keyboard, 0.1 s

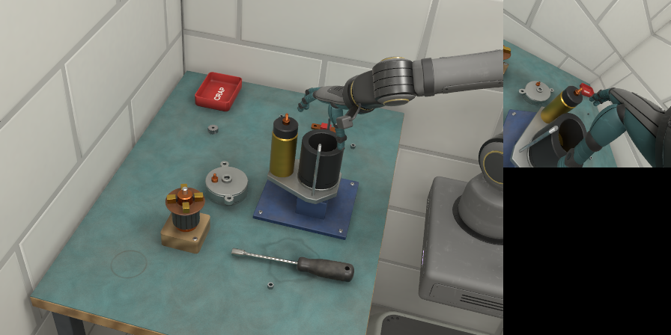R 158 697 920, -9 99 12, -57 -15 81, 81, tips 13 -18 99, 18 96 100, 3 97 101. Base. Camera 901, 3 66 75, 100 -4 0

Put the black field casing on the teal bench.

> f2
